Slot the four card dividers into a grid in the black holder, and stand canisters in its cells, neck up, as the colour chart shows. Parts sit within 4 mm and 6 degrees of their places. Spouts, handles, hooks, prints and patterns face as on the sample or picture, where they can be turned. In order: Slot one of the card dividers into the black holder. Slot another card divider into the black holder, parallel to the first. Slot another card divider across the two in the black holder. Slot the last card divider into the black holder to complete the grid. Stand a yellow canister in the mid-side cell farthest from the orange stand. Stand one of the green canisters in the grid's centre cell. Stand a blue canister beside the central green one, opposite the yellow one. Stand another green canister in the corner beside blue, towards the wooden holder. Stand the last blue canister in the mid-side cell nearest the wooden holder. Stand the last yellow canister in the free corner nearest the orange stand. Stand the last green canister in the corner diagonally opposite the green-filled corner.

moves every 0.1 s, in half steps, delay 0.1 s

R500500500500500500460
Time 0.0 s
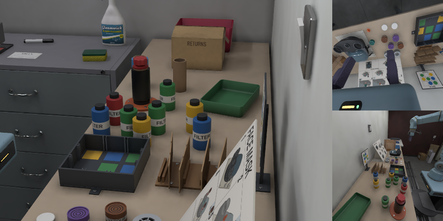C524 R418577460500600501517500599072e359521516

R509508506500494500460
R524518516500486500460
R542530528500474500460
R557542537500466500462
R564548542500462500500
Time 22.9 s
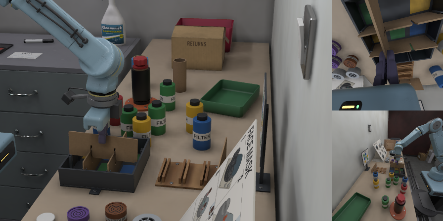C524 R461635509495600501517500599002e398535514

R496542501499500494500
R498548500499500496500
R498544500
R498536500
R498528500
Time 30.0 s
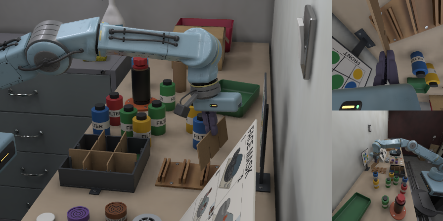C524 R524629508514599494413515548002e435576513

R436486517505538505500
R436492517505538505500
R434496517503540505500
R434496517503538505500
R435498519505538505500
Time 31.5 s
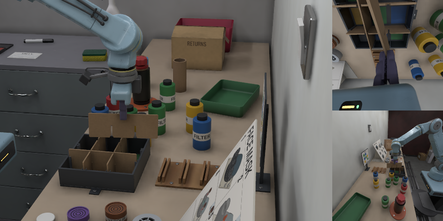C524 R471626522496600499502501600002e401536519

R463500510503520504500
R485500505502510502500
hold
hold
hold
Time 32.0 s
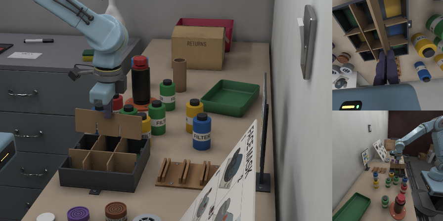C524 R463626524494600501518500598002e396533520

R500512500
R500526500500500498500
R498534500
R500532500
R502524498
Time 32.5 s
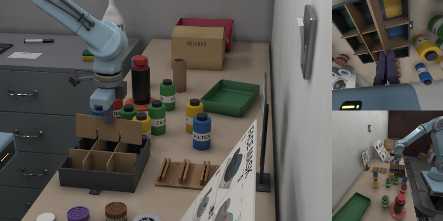C524 R463631524496600501518500598002e398534520

R502520500
R502520500500500498500
R498522500499500496500
R496532501499500494500
R496544501499500494500
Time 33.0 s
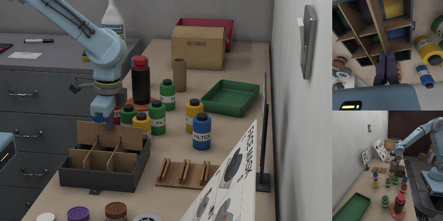C524 R463635524498600501517500598002e399535520

R496548501499500496500
R498548500
R498540500
R498528498
R500520500
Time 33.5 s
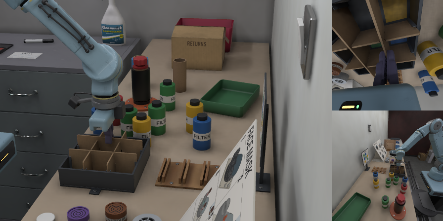C524 R463644524501600500517500598002e403537519

R500512500
hold
hold
R500510500500500500533
hold
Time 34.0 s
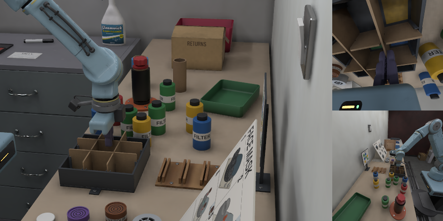C524 R463645524501600500517500598002e403538519

hold
hold
hold
hold
R500490500
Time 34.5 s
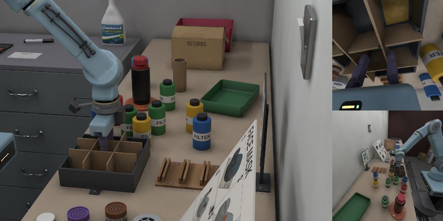C524 R463646524501600500517500598039e404538519

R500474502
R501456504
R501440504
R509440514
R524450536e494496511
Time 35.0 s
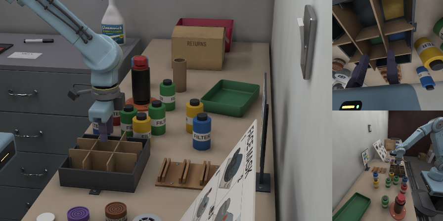C524 R463636524501600500518500598039e399535520

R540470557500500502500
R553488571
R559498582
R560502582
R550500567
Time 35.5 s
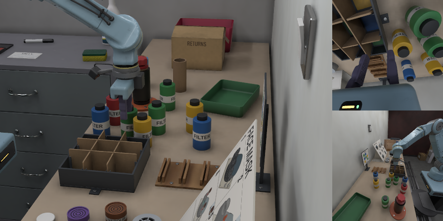C524 R476630542500600500518500598039e404538526

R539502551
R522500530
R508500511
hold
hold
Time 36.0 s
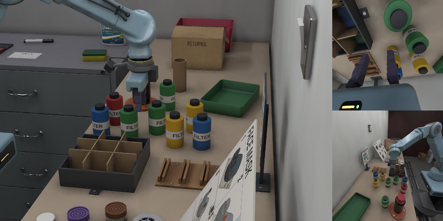C524 R483630551500600500518500598039e412543532

R500500500
R511500502
R531500502
R560500504
R587500507
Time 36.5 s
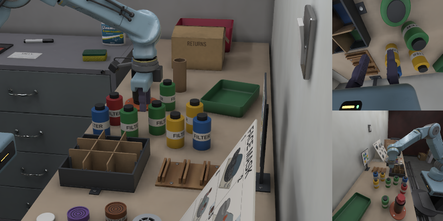C524 R489630552500600500518500598039e416547533

R591502508
R573502508
R544500503
R516500501
hold
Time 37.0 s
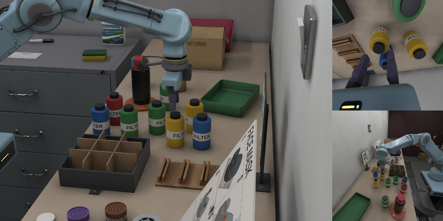C524 R505630553500600500518500598039e427560536

hold
hold
R502514498
R503528493
R500536492
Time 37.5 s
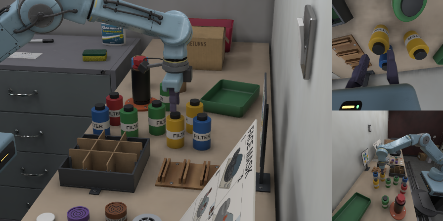C524 R505632553500600500518500598039e428560536

R498530492
R499518496
R500506498
hold
hold
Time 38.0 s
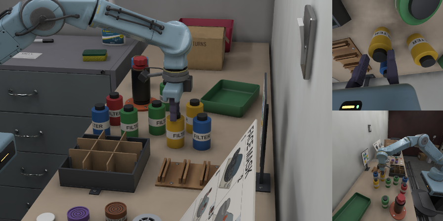C524 R505637552500600500518500598039e429562535

R500500500500500500461
hold
hold
hold
hold
hold
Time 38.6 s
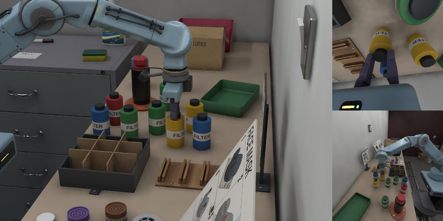C524 R505637552500600500518500598026e429562535

R500498500
R500482498
R497462495
R485438485
R472422471
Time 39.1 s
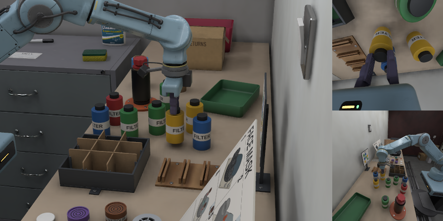C524 R504632551500600500518500598026e428560535

R454426452
R441448441
R431468432e436440456
R428482429
R428492427
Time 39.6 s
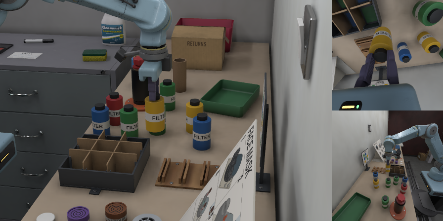C524 R490618536500600500518500598026e414545527

R426496425
R428500427
R430500426
R428500425
R431498430
